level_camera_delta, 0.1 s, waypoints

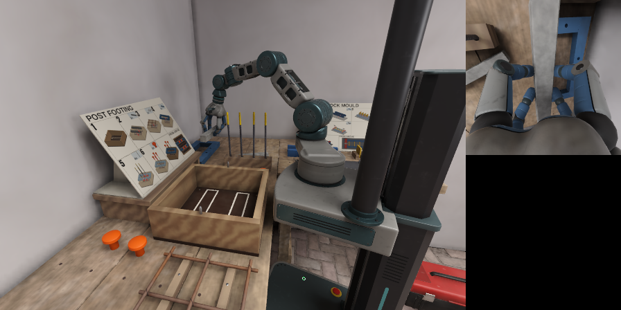R -121 303 1112, -25 97 8, -45 -18 87, 48, tips 0 -34 156, 33 0 157, 0 33 157, -34 0 157. Base. Camera 470, -1 37 93, 100 3 0

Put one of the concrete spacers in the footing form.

R485470427500502500485t500522490i465500482m500466482r535500482 B500500500
